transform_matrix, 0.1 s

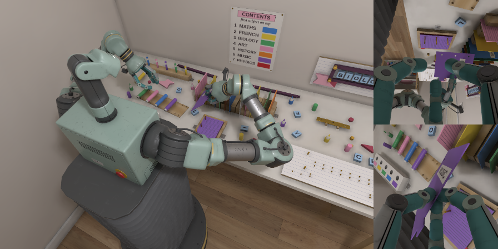R 470 -134 198, 24 69 -69, 1 -71 -71, 0, tips 0 -8 147, 6 5 146, -6 5 146. L 381 107 272, 6 -57 -82, 82 50 -29, 29, tips 0 23 147, 19 -11 147, -20 -11 147. Base. Camera -271 -497 996, 52 37 -77, 46 -88 -10
right matrix: 0.971 0.008 0.239 0.470 -0.163 -0.707 0.688 -0.134 0.174 -0.707 -0.685 0.198; gripper: 0.000; thumb: 0.000 -0.008 0.147; index: 0.006 0.005 0.146; middle: -0.006 0.005 0.146
left matrix: -0.573 0.817 0.063 0.381 0.649 0.499 -0.574 0.107 -0.500 -0.287 -0.817 0.272; gripper: 0.029; thumb: 0.000 0.023 0.147; index: 0.019 -0.011 0.147; middle: -0.020 -0.011 0.147
base: 0.000 0.000 0.000

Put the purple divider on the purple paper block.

right matrix: 0.972 0.002 0.235 0.444 -0.198 -0.528 0.826 -0.158 0.126 -0.849 -0.513 0.169; thumb: 0.000 0.001 0.142; index: -0.004 -0.002 0.140; middle: 0.005 -0.003 0.140
left matrix: -0.573 0.817 0.063 0.381 0.649 0.500 -0.574 0.107 -0.500 -0.288 -0.817 0.272; gripper: 0.030; index: 0.020 -0.011 0.147; middle: -0.020 -0.012 0.147
